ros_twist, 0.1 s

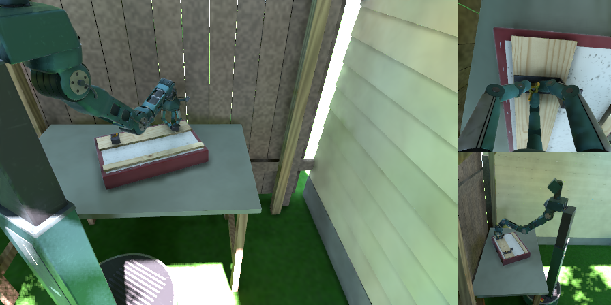R 632 111 105, 0 0 -100, -87 -49 -1, 13, tips 0 -17 152, 12 7 151, -12 7 151. Base. Camera -319 -678 819, 73 35 -59, 46 -89 5

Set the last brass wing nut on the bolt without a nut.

twist: {linear: {x: 0.001, y: 0.000, z: 0.020}, angular: {x: 0.00, y: 0.00, z: 0.00}}
gripper: {position: 0.016}
thumb: {thumb_x: 0.000, thumb_y: -0.011, thumb_z: 0.001}
index: {index_x: 0.012, index_y: 0.011, index_z: -0.001}
middle: {middle_x: -0.011, middle_y: 0.011, middle_z: 0.000}
cmd_vel: {linear: {x: 0.000, y: 0.000}, angular: {z: 0.00}}
